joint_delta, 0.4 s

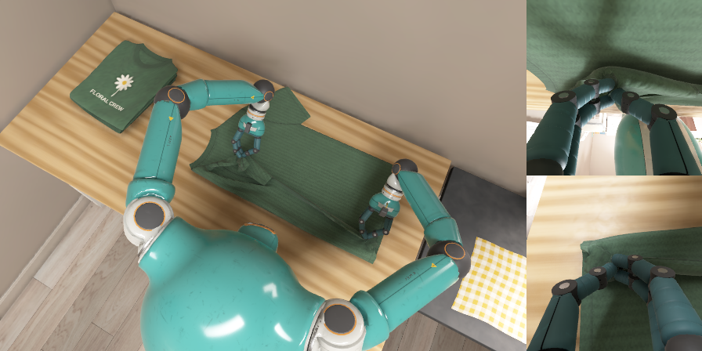R joints 83 54 -83 75 116 -107 -52, 385 -262 838, -73 -1 -68, 0 100 -1, 0, tips 0 -5 142, 12 5 145, -12 7 145. L joints 96 51 -98 72 -57 95 -55, 434 225 849, -61 0 -79, 1 -100 -1, 0, tips 0 4 141, 12 -7 145, -12 -6 144. Torso joints 454. Base. Camera -10 -95 1958, 34 18 -92, 48 -88 0

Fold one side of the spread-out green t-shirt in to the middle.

R503572517641503541567500t500518490i500485492m500483492 L550595491688517460586500t500483490i500515493m500515493 T499 B500500500
